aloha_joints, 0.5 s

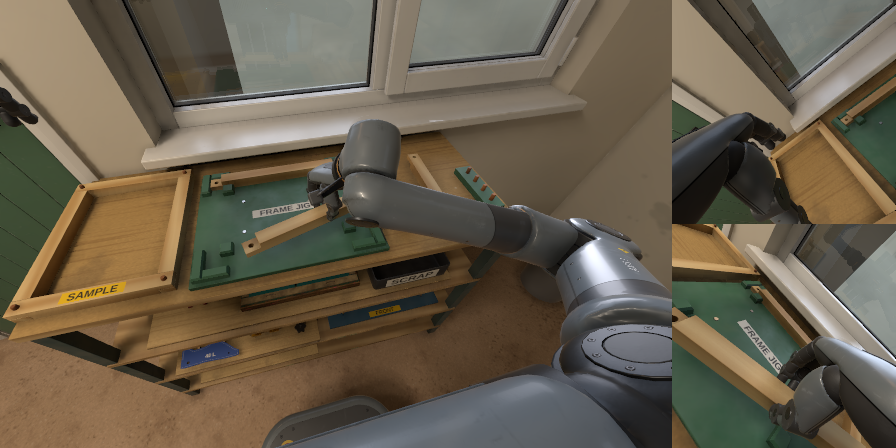R joints 37 54 -41 136 40 -86 54, 497 -90 85, 0 0 -100, 95 31 0, 24, tips 17 29 123, 26 70 125, 6 69 124, -15 69 121. L joints 34 82 4 123 81 -96 41, 511 326 305, 0 0 -100, -100 0 0, 96, tips 17 13 122, 29 -106 123, 6 -107 125, -18 -107 121. Torso joints 498. Base. Head -14 50. Camera 125 -19 489, 62 -15 -77, -24 -97 0
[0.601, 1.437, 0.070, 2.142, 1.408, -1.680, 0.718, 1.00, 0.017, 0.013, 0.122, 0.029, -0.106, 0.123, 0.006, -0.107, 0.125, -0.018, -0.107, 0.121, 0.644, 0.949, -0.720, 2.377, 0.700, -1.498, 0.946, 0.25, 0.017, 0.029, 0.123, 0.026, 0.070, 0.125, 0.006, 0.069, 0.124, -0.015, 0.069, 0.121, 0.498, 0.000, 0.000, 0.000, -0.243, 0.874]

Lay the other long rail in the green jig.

[0.601, 1.437, 0.070, 2.143, 1.408, -1.680, 0.719, 1.00, 0.017, 0.013, 0.122, 0.029, -0.106, 0.123, 0.006, -0.107, 0.125, -0.018, -0.107, 0.121, 0.794, 0.673, -0.970, 2.331, 0.463, -1.821, 1.353, 0.09, 0.020, 0.057, 0.112, 0.025, 0.052, 0.119, 0.006, 0.060, 0.121, -0.015, 0.065, 0.120, 0.498, 0.000, 0.000, 0.000, -0.242, 0.873]
